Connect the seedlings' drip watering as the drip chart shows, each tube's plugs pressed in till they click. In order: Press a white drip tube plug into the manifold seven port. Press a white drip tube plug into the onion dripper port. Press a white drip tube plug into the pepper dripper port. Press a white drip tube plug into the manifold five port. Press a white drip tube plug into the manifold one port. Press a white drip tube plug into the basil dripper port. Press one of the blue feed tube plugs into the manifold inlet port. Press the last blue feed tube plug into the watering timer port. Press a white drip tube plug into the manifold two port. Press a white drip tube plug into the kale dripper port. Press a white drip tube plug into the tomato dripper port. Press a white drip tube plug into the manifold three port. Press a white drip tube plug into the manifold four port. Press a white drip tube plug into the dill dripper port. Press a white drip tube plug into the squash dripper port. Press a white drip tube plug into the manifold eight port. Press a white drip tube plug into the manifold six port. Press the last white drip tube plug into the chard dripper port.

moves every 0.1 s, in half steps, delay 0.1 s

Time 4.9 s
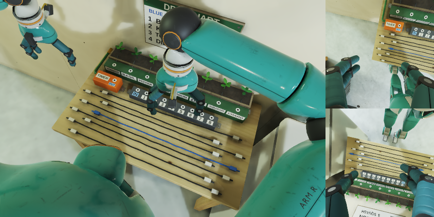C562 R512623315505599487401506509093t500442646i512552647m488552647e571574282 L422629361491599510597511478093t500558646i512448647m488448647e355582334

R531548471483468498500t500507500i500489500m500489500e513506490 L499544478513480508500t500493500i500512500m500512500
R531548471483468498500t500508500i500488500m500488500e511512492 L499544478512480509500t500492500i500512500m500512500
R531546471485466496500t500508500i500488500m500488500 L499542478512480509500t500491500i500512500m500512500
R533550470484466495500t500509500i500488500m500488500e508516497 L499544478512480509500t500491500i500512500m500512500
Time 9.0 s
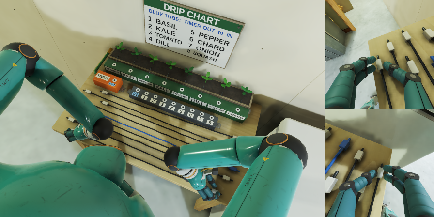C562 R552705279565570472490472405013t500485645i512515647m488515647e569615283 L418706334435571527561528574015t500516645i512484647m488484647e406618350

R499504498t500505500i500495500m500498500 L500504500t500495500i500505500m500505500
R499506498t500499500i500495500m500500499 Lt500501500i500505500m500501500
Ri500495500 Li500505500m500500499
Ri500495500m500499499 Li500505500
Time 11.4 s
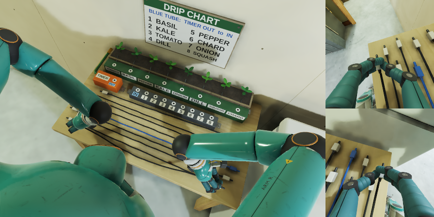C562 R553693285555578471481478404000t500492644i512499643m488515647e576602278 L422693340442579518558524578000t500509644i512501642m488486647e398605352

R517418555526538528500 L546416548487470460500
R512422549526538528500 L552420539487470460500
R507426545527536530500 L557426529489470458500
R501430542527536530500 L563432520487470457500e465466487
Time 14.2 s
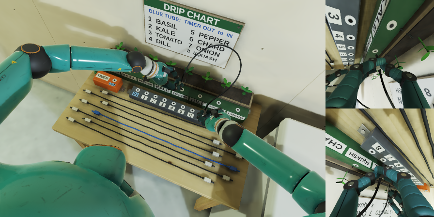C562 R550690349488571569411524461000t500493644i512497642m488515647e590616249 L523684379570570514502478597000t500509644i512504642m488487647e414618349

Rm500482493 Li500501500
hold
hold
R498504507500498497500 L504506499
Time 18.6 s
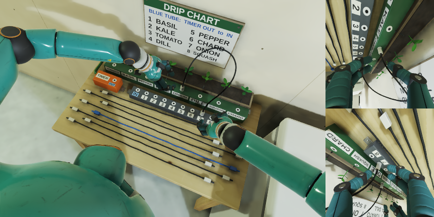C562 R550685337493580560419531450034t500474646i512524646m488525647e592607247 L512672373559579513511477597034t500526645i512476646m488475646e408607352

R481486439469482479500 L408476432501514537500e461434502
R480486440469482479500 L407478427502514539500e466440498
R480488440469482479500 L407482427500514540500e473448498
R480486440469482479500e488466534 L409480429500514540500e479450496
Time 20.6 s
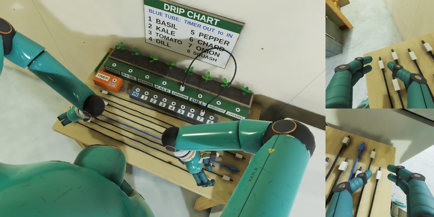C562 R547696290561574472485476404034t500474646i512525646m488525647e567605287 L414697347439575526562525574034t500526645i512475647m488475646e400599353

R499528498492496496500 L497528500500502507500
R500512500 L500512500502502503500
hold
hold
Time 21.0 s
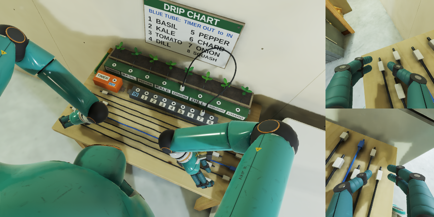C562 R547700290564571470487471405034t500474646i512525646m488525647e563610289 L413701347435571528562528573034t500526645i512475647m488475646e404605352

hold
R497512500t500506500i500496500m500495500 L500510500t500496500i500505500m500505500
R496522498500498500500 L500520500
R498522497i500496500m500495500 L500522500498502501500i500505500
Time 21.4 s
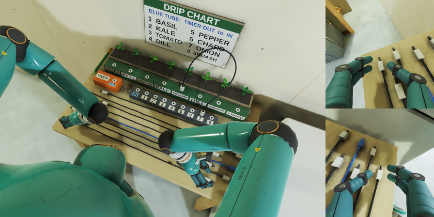C562 R546702290564571470487472405030t500476646i512523646m488523647e563610289 L413703347435571528562528573030t500524645i512477647m488476646e404606352

R499516498t500506500i500496500m500495500 L501516502t500496501i500505500m500505500
R499512498t500505500i500496500m500495500 L500512500i500505500m500505500
R499510498t500505500i500496500m500495500 L500510500t500496500i500505500
R500508500t500506500i500496500m500495500 L500506500t500495500i500505500m500505500
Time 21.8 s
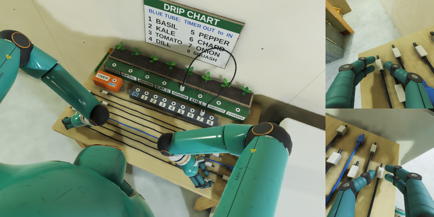C562 R546705289564571470487472405017t500484646i512518646m488517647e561614289 L413706347435571528562529573019t500519646i512484647m488483646e405609352

Rt500505500i500496500m500495500 L500504500t500495500i500505500m500505500
R500502500t500505500i500496500m500495500 L499504498t500495500i500505500m500505500
R500504500i500496500m500495500 L499504498t500495500i500505500m500505500
Rt500500499i500496500m500500499 Lt500495500i500505500m500505500
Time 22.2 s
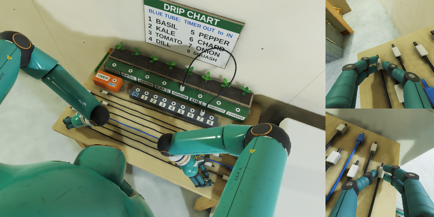C562 R546706290564571470488472405009t500488646i512514646m488514647e561614289 L413707347435571528563528573009t500514645i512488647m488487647e405610352

Ri500495500m500500499 Lt500501500i500505500m500500499
Rt500499500 Li500505500
Ri500495500 Lt500493497i500504498m500507497
R497498500i500495500 L500500500t500481491i500512494m500517494
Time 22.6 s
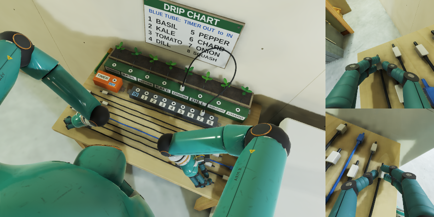C562 R546706290564571470487472405007t500488645i512510647m488515647e561614289 L413707347435570528562529573007t500514645i512493647m488487646e405610351

R497494500i500495500 L503496500t500470483i500521488m500524489
R498486501t500506498i500497499m500495499 L503486500t500469481i500522487m500526487
R500478503t500517492i500489494m500486495 L501478502t500475485i500514492
R500476500t500519490i500488493m500485494 L500476500t500482490i500506496m500525488
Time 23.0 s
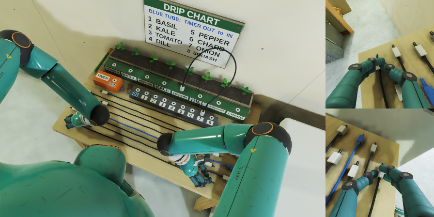C562 R546703290564571471488472405002t500490645i512504645m488514647e562613289 L414704347435571528563529573000t500507643i512503641m488486647e405608352

R500480500t500514493i500492496 L500480500t500488495i500502500m500521491
Rt500511495i500496498 Lt500491496i500499500m500518492
R500496500t500509496i500498499m500485494 L500498500t500491496
hold
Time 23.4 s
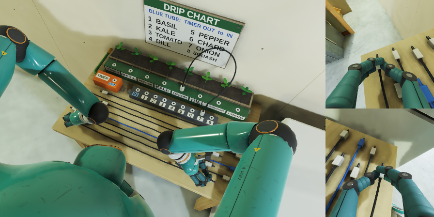C562 R546701290564571470488472405000t500492644i512500643m488515647e563611289 L414702347435571528563529573000t500509644i512501642m488486647e404606352

Rt500511496i500496499
L500500500
hold
Rt500512495i500496498m500484494
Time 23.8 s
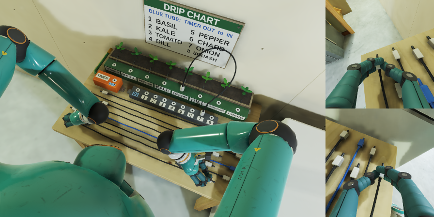C562 R546700290564571470488472405000t500492645i512500644m488515647e563611289 L414702347435571528563529573000t500509644i512501642m488486647e404606352

hold
hold
R503488508505504504500i500495497m500483493 L503486508498496494500
R505472516509512508500 L509468516496490485500
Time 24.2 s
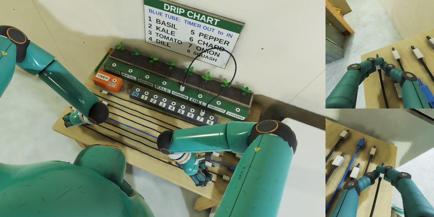C562 R546700290563572471487473405000t500492645i512500644m488515647e563610289 L414701348436572527562528573000t500509644i512501642m488486647e403605352

R509448531515522516500 L516444528494480475500
R510430540521530524500 L522428536487474467500
R511418547526536528500t500513493i500494497m500481492 L525416539487470462500t500489495i500503499m500520491
R505418546526538528500t500512494i500496498m500482493 L529414536487470460500t500491496i500502500m500519492e423426478
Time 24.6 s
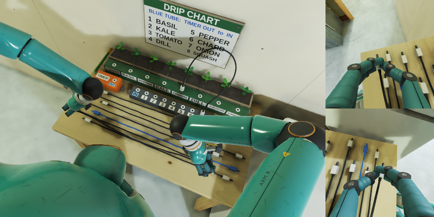C562 R547688297548583471474482405000t500492645i512499643m488515647e571600284 L418689353448584513556522580000t500509644i512501642m488486647e393594352

R498418544526538528500 L533418530487468457500
R493422540527538530500 L538424524486468458500t500489495i500503499m500520491
R486430538527538530500e535454446 L539430515487468460500
R481434537526536528500 L544434512487468460500t500489495i500502499m500519491
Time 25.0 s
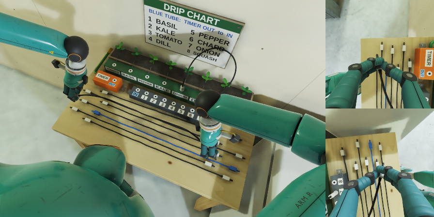C562 R546671306521596480450493414000t500492645i512499643m488515647e582587271 L426672358475597495541516590000t500509644i512502643m488487647e378581347

R472440536526538528500 L549442505486468458500m500520491
R466448538527538530500 L554448502487468457500t500490496i500501499m500519491
R465460539529536528500 L559458505489470458500t500487494i500503498m500521490
R465470544529534526500 L565466516493472460500t500488494
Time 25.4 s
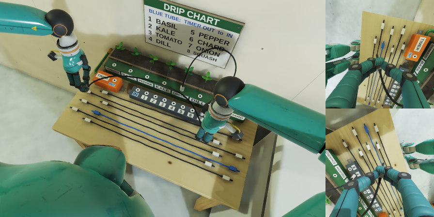C562 R539659315497600497429496429000t500492645i512499643m488515647e587581261 L438660359508598483523515596000t500510645i512502642m488487647e369578342

R469486556530530523500 L575478536497476462500t500490496i500501500m500518492
R475500566533526520500 L583488557499478463500t500487494i500503498m500521490e520516513
R479510576533524517500t500513494i500494497m500480491 L590494572502480463500m500520490e533524520
R480516580535522516500t500516492i500492496m500478490 L592498578507482462500m500521490e537532522
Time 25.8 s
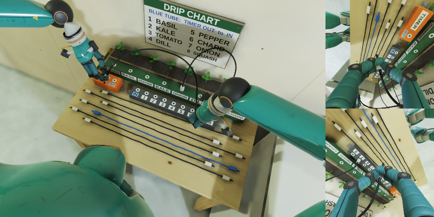C562 R533657328483596523416498445000t500492645i512499643m488515647e589583258 L456655368537591484510513599000t500510645i512502642m488487647e369580343

R481528577535520513500t500519490i500490494m500476488 L588510577509484466500t500483491i500505497m500523488
R484536575536518511500t500522488i500488493m500473487 L581522574513486468500t500480490i500507496m500525487
R490558570537512502500t500524485i500486492m500471485 L571548567520490473500t500478487i500509494m500528485
R498582564536506495500t500527483i500485491m500469483 L556576558526494478500t500475485i500511493m500530483
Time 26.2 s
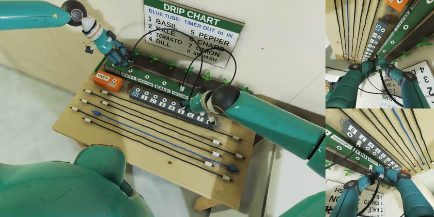C562 R529663345480585548409503458000t500492645i512498643m488514647e588591261 L475658384560580495501505600000t500509645i512503641m488487647e378589348

R503596553533502490500 L542592546528498484500t500474484i500512493m500531482
R504596542527500490500 L531594534529500488500
R503584528521500492500t500526484 L518582521524500492500t500475485m500532482
R502568513515500494500 L507568510516500495500
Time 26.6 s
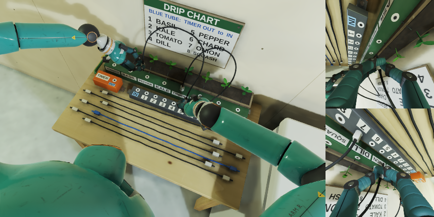C562 R530682357486574566409517462000t500493644i512496642m488514647e584610265 L484676394569572510499487599000t500509644i512505641m488487647e385604350

R501548504509500496500 L502548503509500498500t500477487i500509495m500530483
R500530500505500496500t500524486i500488493m500470484 L502532499504500499500t500482491i500505497m500526486
R500514500t500518490i500492495m500474487 L500514500t500488495i500501500m500522490
Rt500513494i500496498m500479490 Lt500491497i500498501m500520491
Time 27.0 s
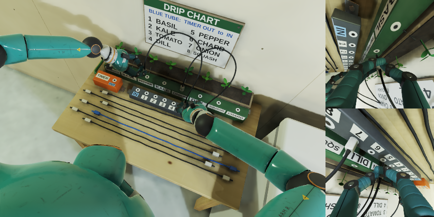C562 R530690358488570570410522463000t500493644i512496642m488514647e582620264 L485684394570570514498481598000t500509644i512504641m488487647e387611349

Rt500509496i500498499m500481492
Rt500510496i500498499 Lt500489495m500519491
hold
R498502501 L502502499503500500500
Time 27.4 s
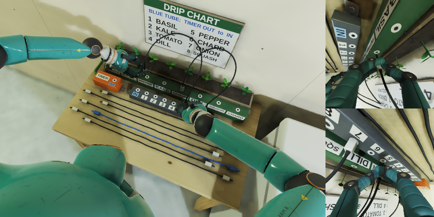C562 R530691358488570570410522463000t500491645i512498643m488514647e582621263 L485685395570570514498481598000t500511646i512503642m488488647e387612349

R499504506502500496500 L509504498505500504500
R499506508502500493500 L513506500508500507500
R499506508500500493500 L513506500508500507500
R499506506 L506506501505500504500
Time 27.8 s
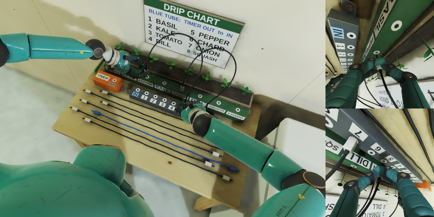C562 R530692359491570570411525463000t500491645i512498643m488514647e580622265 L487686394568571518499476597000t500510645i512503642m488488647e390609350

R498508501 L501510502
R499512498 L500514500501500502500
R500514500 L502514499
R501514502 L500512500
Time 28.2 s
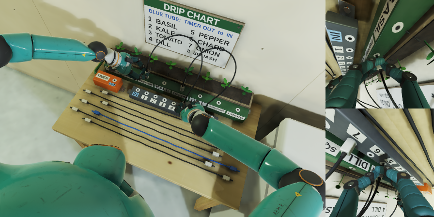C562 R530694360491571570411526463000t500491645i512498643m488514647e579623265 L487688395567572519500475597000t500510645i512503642m488488647e391610350

R500514500t500513494i500497498 L499516498
R499514498t500516492i500494497m500480491 L499516498t500486494i500502499m500520491
Rt500519490i500492495m500477489 Lt500482491i500505497m500522489
Rt500522487i500490494m500475487 L500506500t500479489i500507496m500524487
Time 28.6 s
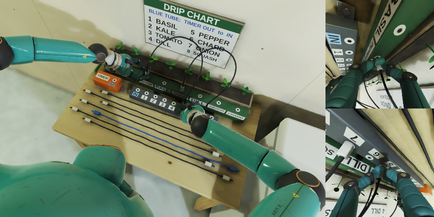C562 R530696360491570570411526463000t500491645i512497643m488513647e579625265 L487690395567571519499475597000t500511645i512503642m488488646e392611350

Rt500525485i500488492m500472485 Lt500476487i500509495m500526486
Rt500527483i500486491m500470483 Lt500474485i500510494m500529484
R500506500t500527483 L500506500t500472483i500511493m500530483
R500510500 L500510500
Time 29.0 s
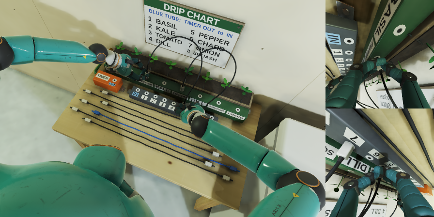C562 R530696360491570570411526463000t500492645i512495641m488513646e579625265 L487690395567571519499475597000t500510645i512505641m488488646e392611350

R498514501 L500514497
R498520501 L500520497t500473484m500531482
R500524500 L500524497
R500528500 L499528498
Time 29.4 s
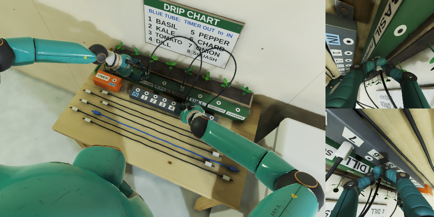C562 R530696360491570571411526463000t500492644i512495641m488513646e578625265 L487691395568571519499474597000t500510645i512506641m488488646e392612350

R501526502 L499530498
Rt500529481m500473487 L502524499t500470481m500527487
hold
R500522500496500498500
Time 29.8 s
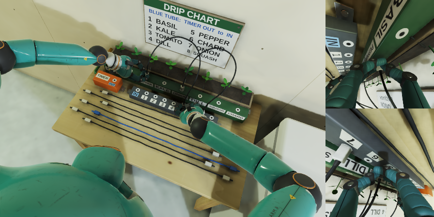C562 R530697360491569571411526463000t500492644i512495641m488513646e578627265 L487692395568571520499474597000t500509644i512506640m488488646e392614349

hold
hold
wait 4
R502514499t500524486i500490494m500478491 L500514497t500476486i500508495m500523490
R502508499t500510496i500496498m500491497 L500508497t500491496i500503498m500509497
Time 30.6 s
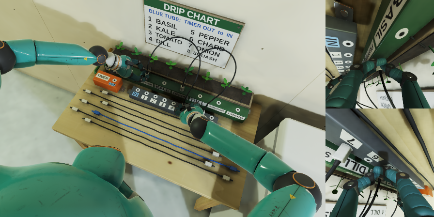C562 R530697360491570571411527463000t500492644i512495641m488514646e578627265 L487692395568571520499474597000t500509644i512506640m488488646e392614349

R500502500497500500500t500499500i500501500m500501500 L502502499t500501500i500499500m500499500
R500498500t500498500i500502500m500501500 L502498499t500502500i500498500m500498500
R501496502t500497500i500503500m500503500 L502494499t500503500i500497500m500497500
R500492500t500497499i500504500m500503499 L502492499t500503500i500496501m500497500
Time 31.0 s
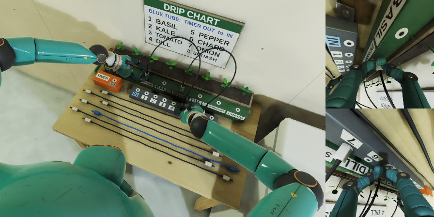C562 R530697360491570570411526463000t500490645i512496642m488516647e579626265 L487692395567572519499475597000t500511644i512505641m488486647e392612350

R501488494t500489500i500519503m500511499 L495488496t500511500i500480504m500489499
R502486489t500486501i500521504m500513500 L489486496t500512501i500475505m500489500
R501484482497498500500t500488501i500523504m500509500 L486476495500500503500t500511501i500477505m500493500
R502482473495496496500t500493501m500502501 L484464492499502506500i500485503
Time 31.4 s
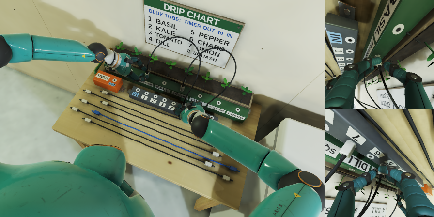C562 R530694359491570571411526463018t500481645i512509644m488524646e580624265 L486688394567572519499475597018t500520645i512491644m488478646e391609350

R507470457490494493500i500509501m500498500 L474444485500504513500
R510462440482490489500i500505501m500497500 L463428471500508520500
R513464430474484482500t500499500 L453430448499512528500i500498500
R513472425468480477500 L445450424499514538500e480406490
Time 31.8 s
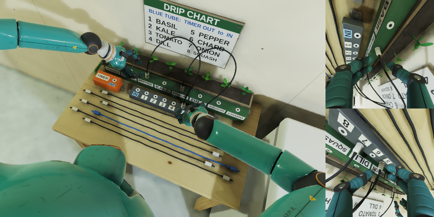C562 R531687350492576565414528457033t500475645i512524646m488526647e585614262 L481676391561577518505474596033t500526646i512476646m488475647e386595351

R515478421462478473500 L441464409501516544500e489412488
R517482420461476472500 L440470400501516547500e495426486
R517482420460474470500 L440474397499516548500e500438487
R515482421457474470500e487440520 L440476397500518550500e512446489
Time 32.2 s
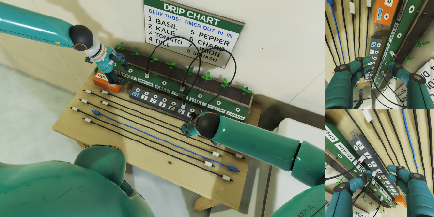C562 R535682333499590544428530437034t500474645i512525647m488525647e587598263 L467667373537592514523476595033t500526646i512475646m488475647e382577348

R519488423457474470500e485450524 L439484403500518550500e524456495
R524492429460474470500 L443494415500518550500e537466499
R534510432457476470500 L447524437499516551500e557490512
R543518445460476470500 L451544462500516550500e572506519
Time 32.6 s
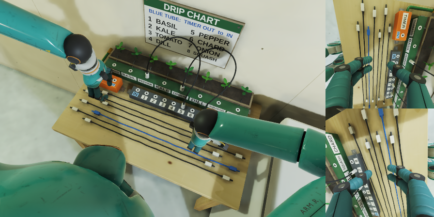C562 R539679316514598517448522417034t500474645i512525647m488525647e585588267 L453663353505599513541486590033t500526646i512475646m488475647e386567346

R551534449458474471500 L453568478500518550500e584528525
R555536451460474470500 L454576489500518550500e588544524
R557534452460476470500 L457578493501518547500e592554518
R557538452460476470500 L456582491501518547500
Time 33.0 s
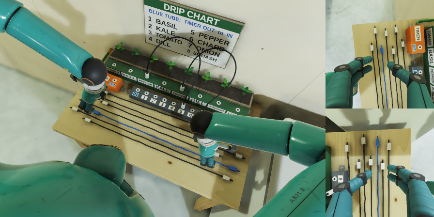C562 R550684304534594492467504406034t500474645i512525647m488525647e581588273 L442675348471594516554502584033t500526646i512475646m488475647e402571350

R553540455463476471500 L458580491502516546500
R547542459465476474500 L462576493503514543500
R532544473472480479500 L475570496503512533500
R520546483480486483500 L485560496502510526500
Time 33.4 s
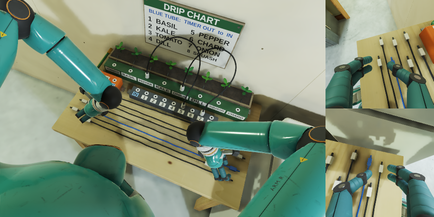C562 R562692294556580476483482403034t500474645i512525647m488525647e576595279 L432691347444580523560520577033t500526646i512475646m488475647e420587352

R507538492486492488500 L493544498500506517500
R502528496492496493500 L499528498499504508500
L500514500500502503500
R499506498
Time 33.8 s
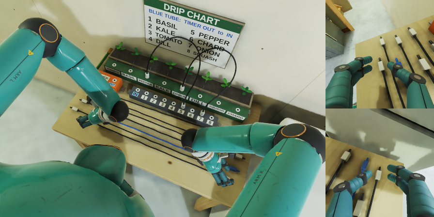C562 R564700291564571471488472405034t500474645i512525647m488525647e571603284 L430701347435571526561528574033t500526646i512475646m488475647e428598350

hold
hold
R498510501498498501500t500504500i500496500m500496500 L499510498t500496500i500504500m500504500
R498520501t500505500i500495500m500495500 L496520495t500495500m500505500
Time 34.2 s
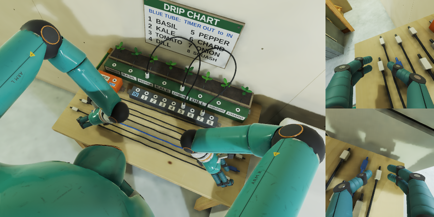C562 R564700291564571471488472405034t500474645i512525647m488525647e571604284 L430701347435571527561529574033t500526646i512475646m488475647e429599350

R498522501500498500500m500495500 L496522495t500495500i500504500m500505500
R497518500t500505500i500495500m500495500 L499518498t500495500i500504500m500505500
R499514498t500505500i500495500m500495500 L500514500t500495500i500504500m500505500
R500510500t500505500i500495500m500495500 L500510500t500495500i500504500m500505500
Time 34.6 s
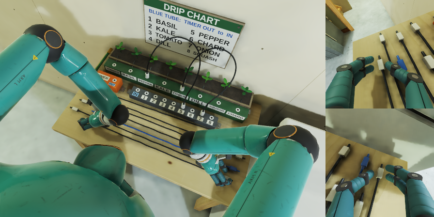C562 R564704292565571472489472405024t500479645i512520647m488520647e569607285 L430705346435571526561529574023t500520646i512479646m488480647e429602349

R500506500t500505500i500495500m500495500 Lt500495500i500504500m500505500
R500504500t500505500i500495500m500495500 L500504500t500495500i500504500m500505500
R500504500t500505500i500495500m500495500 L500504500t500495500i500504500m500505500
Rt500505500i500495500m500495500 L500504500t500495500i500504500m500505500
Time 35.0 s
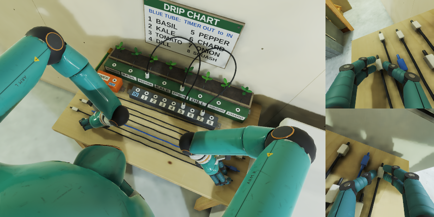C562 R564706292565571472489472405011t500486645i512514647m488514647e569608285 L430707346435571527561528574011t500514645i512485646m488486647e429603349

Rt500499500i500495500m500499500 Lt500501500i500504500m500500499
Ri500495500 L499504498500502500500t500501500i500504500m500500499
Ri500495500m500500499 Li500504500
Rt500501500i500499500m500498499 L500502497500500500500i500505500
